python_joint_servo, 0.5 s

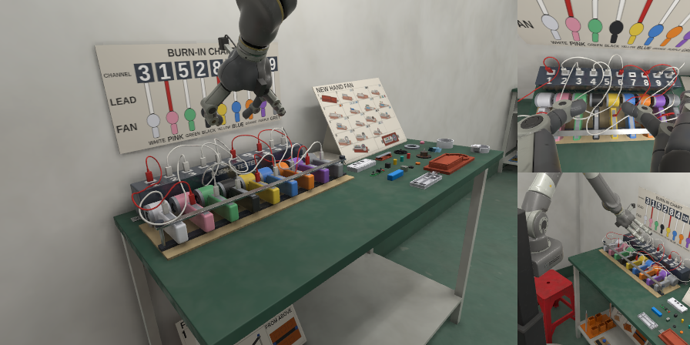R joints -10 43 -26 109 9 -6 108, 714 -193 237, 54 -34 -77, -48 -88 6, 58, tips 0 -41 167, 30 124 157, 0 40 170, -30 125 157. Torso joints 905. Base. Camera 325 423 341, 45 -83 -33, -89 -45 -7
arm.servo_j([-0.176, 0.744, -0.451, 1.908, 0.151, -0.106, 1.878])
arm.gripper.move(0.058)
arm.move_thumb(0.000, -0.041, 0.167)
arm.move_index(0.030, 0.124, 0.157)
arm.move_middle(0.000, 0.040, 0.170)
arm.move_ring(-0.030, 0.125, 0.157)
torso.move(0.905)
base.move(0.000, 0.000, 0.000)

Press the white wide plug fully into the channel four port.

arm.servo_j([-0.194, 0.560, -0.463, 2.234, 0.136, -0.370, 1.960])
arm.gripper.move(0.063)
arm.move_thumb(0.000, -0.045, 0.169)
arm.move_middle(0.000, 0.042, 0.172)
torso.move(0.904)
